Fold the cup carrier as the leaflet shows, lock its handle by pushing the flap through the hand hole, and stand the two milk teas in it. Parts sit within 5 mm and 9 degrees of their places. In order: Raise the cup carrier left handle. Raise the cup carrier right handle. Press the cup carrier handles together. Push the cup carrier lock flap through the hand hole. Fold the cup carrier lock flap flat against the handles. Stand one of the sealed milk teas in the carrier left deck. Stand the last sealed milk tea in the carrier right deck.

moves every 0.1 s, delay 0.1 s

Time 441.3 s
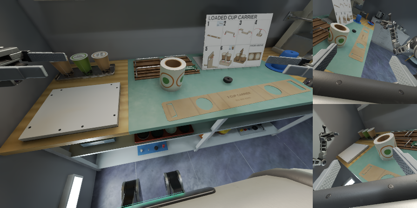C549 R583537319409507540541523588110e612579246 L443531306594514531534480408110e392577240 E490549

hold
B497500498
B490500492
B480500484
B470501476
B460501468
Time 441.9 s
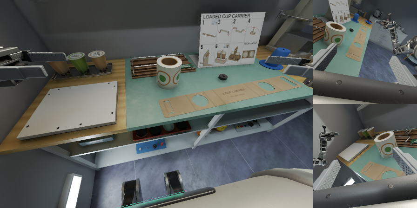C549 R583537319409507540541523588110e612579245 L443531306594514531534479408110e392577240 E490549

B452502462
R501500498 L501499499 B445502456
B440503452
L501500500 B436503449
B434503447
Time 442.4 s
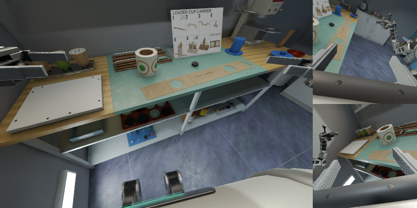C549 R583537319409507540541523588110e612579246 L443531306594514531534480408110e392577240 E490549

R500499500 B433503445
B433503446
R500500500 B434503448
B438503450
B443503454
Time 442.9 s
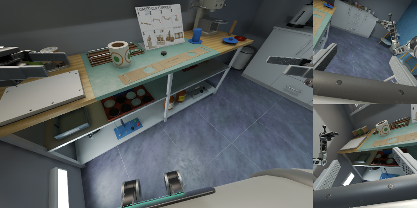C549 R583537319409507540541523588110e612579246 L443531306594514531534480408110e392577240 E490549

R499500501 B450502460
B458502466
B466501472
B475501479
R499500501 L499500500 B485500488
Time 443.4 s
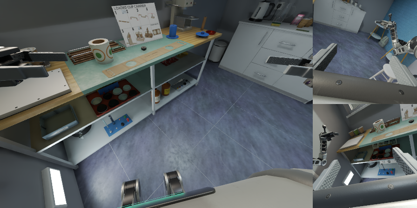C549 R583537319409507540541523588110e611579248 L443531306594514531534480408110e391577241 E490549

B495500495
B502500496
B506500490
B510499482
L500500500 B513499475
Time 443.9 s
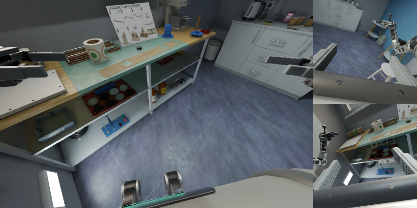C549 R583537319409507540541523588110e612579246 L443531306594514531534480408110e392577239 E490549

B517500469
B520500462
L500500501 B524499456
R501501500 B527498450
L501500501 B530498445
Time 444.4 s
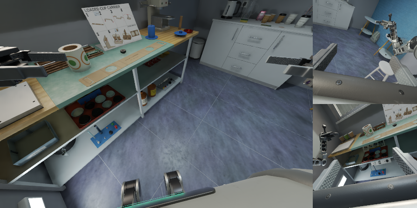C549 R583537319409507540541523588110e612579246 L443531306594514531534480408110e391577237 E490549

B533498440
B536498435
B538498430
R501500500 B540498427
B542497424
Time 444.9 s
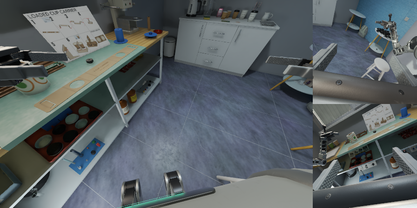C549 R583537319409507540541523588110e612579246 L443531306594514531534480408110e392577240 E490549

B543497421
B544496419
L501500500 B545496418
B546496417
B546497416
